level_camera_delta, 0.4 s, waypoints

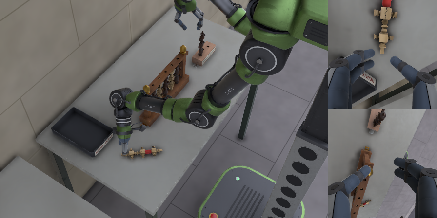R 119 1175 1391, 27 96 -4, 95 -27 -14, 44, tips 0 -31 145, 12 30 146, -12 30 147. L -161 1413 927, -7 100 -1, 13 0 -99, 29, tips 0 24 145, 12 -22 147, -12 -22 147. Base. Camera 1481, 0 78 62, 100 0 0

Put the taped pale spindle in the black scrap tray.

R499500501500500500499t500500500i500501501m500500500 L502551502500500500501t500500501i500499500m500500500 B500500500
